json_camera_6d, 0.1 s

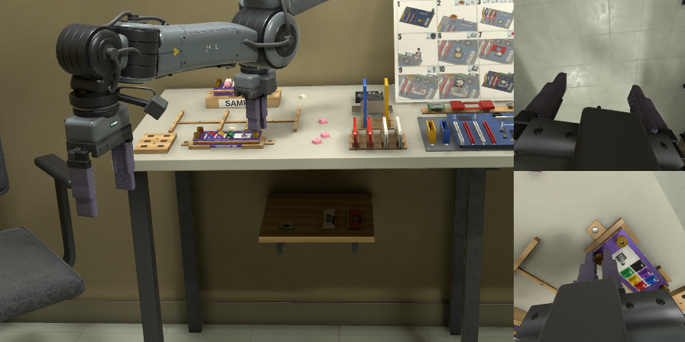R 1 -106 1937, 4 94 35, -62 30 -72, 13. L -215 33 1223, 5 94 35, 37 -34 87, 94. Base. Camera 616, -5 -94 -35
{"right": {"position": [0.001, -0.106, 1.937], "rotation": [0.783, 0.186, -0.594, -0.621, 0.302, -0.723], "gripper": 0.013}, "left": {"position": [-0.215, 0.033, 1.223], "rotation": [-0.929, -0.086, 0.360, 0.367, -0.341, 0.866], "gripper": 0.094}, "base": [0.000, 0.000, 0.000]}

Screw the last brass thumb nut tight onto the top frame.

{"right": {"position": [0.001, -0.106, 1.937], "rotation": [0.423, 0.296, -0.856, -0.905, 0.183, -0.384], "gripper": 0.007}, "left": {"position": [-0.215, 0.033, 1.223], "rotation": [-0.929, -0.086, 0.360, 0.367, -0.341, 0.866], "gripper": 0.094}, "base": [0.000, 0.000, 0.000]}
